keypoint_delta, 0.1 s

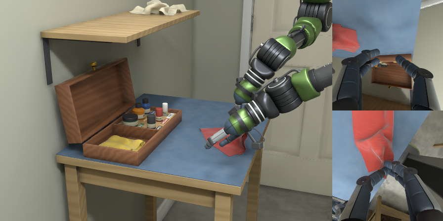R 246 472 1213, 3 98 21, 96 -9 28, 0, tips 0 -1 145, 12 0 147, -12 7 148. L 137 472 1076, -49 71 50, -71 0 -70, 35, tips 0 27 145, 12 -25 147, -12 -25 147. Base. Camera 559, 0 33 94, 100 0 0

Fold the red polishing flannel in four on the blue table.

R487481500501501495501501495t500512494i500489495m500485494 L500500500496500497503500503t500499500i500500500m500500500
